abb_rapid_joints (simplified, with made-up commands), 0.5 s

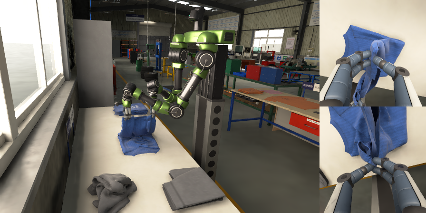R joints -29 -9 134 29 -95 141, 343 -13 222, 0 0 -100, -21 -98 0, 0, tips 0 -5 141, 12 7 144, -12 5 143. L joints -21 19 99 32 -93 132, 543 -16 223, 0 0 -100, 21 -98 0, 0, tips 0 7 142, 12 -11 145, -12 -9 145. Torso joints 718. Base. Camera 767 1441 746, -30 -91 -28, -95 30 3
T_ROB_R: MoveAbsJ [-28.8,-9.5,133.8,29.2,-94.6,140.8], v10, fine, tool0;
T_ROB_R: g_MoveTo 0.0;
T_ROB_R: Set_thumb [0.0,-5.0,141.1];
T_ROB_R: Set_index [11.5,7.4,144.4];
T_ROB_R: Set_middle [-11.5,4.6,143.3];
T_ROB_L: MoveAbsJ [-21.1,19.2,99.0,32.4,-93.2,132.2], v10, fine, tool0;
T_ROB_L: g_MoveTo 0.0;
T_ROB_L: Set_thumb [0.0,7.2,141.5];
T_ROB_L: Set_index [11.5,-10.8,145.3];
T_ROB_L: Set_middle [-11.5,-9.2,144.7];
Set_torso [717.8];
Set_base [0.0,0.0,0.0];

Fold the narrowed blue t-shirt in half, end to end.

T_ROB_R: MoveAbsJ [-28.9,-9.4,133.7,29.1,-94.6,140.9], v10, fine, tool0;
T_ROB_R: g_MoveTo 0.2;
T_ROB_R: Set_thumb [0.0,14.6,129.0];
T_ROB_R: Set_index [11.5,-12.0,134.5];
T_ROB_R: Set_middle [-11.5,-11.5,134.6];
T_ROB_L: MoveAbsJ [-21.0,19.2,99.1,32.5,-93.3,132.1], v10, fine, tool0;
T_ROB_L: Set_thumb [0.0,-13.9,129.2];
T_ROB_L: Set_index [11.5,10.1,135.0];
T_ROB_L: Set_middle [-11.5,10.7,134.7];
Set_base [0.0,-1.8,0.0];
